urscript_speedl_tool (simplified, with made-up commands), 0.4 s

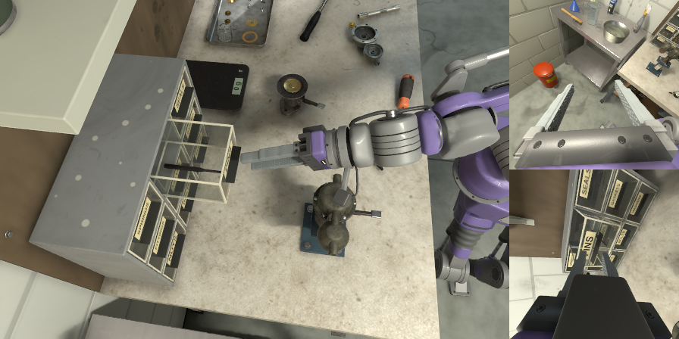R -32 565 302, -93 37 7, 38 92 13, 30. L 746 481 -41, -72 62 -31, -55 -24 80, 80. Camera 836, -5 89 45, 100 5 0

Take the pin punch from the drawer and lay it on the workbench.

right: speedl(in_tool([0.018, -0.081, -0.020, -0.25, -0.27, -0.58]), a=5)
right: rq_move(158)
left: speedl(in_tool([0.000, 0.000, 0.000, 0.00, 0.00, 0.00]), a=5)
left: rq_move(0)
